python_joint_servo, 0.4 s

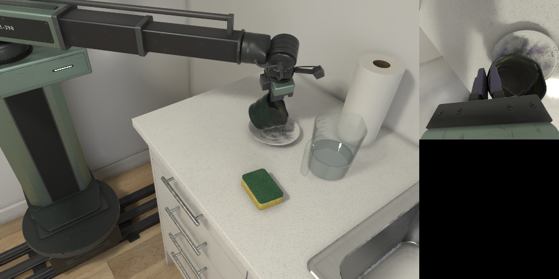R joints -42 200 219 24 -91 155, 607 602 109, -29 29 -91, 86 -33 -38, 9. Torso joints 716. Base. Camera 1183 -9 650, -63 42 -66, 55 83 0
arm.servo_j([-0.732, 0.200, 0.219, 0.423, -1.588, 2.709])
arm.gripper.move(0.009)
torso.move(0.716)
base.move(0.000, 0.000, 0.000)

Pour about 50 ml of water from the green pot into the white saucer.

arm.servo_j([-0.731, 0.202, 0.222, 0.428, -1.604, 2.715])
arm.gripper.move(0.006)
